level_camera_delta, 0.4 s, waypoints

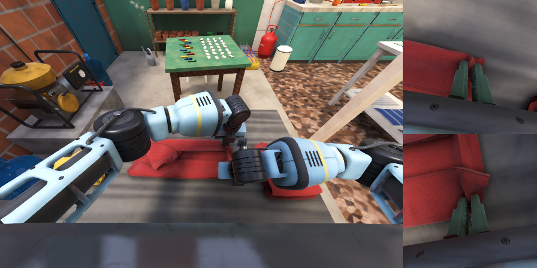R 106 488 196, -1 95 31, 100 0 2, 6. L 106 490 335, 0 100 10, 100 0 1, 8. Base. Head 0 52. Camera 507, 0 79 62, 100 0 0

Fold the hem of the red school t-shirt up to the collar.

R500501500499500500501 L498502501500500501499 B500500500
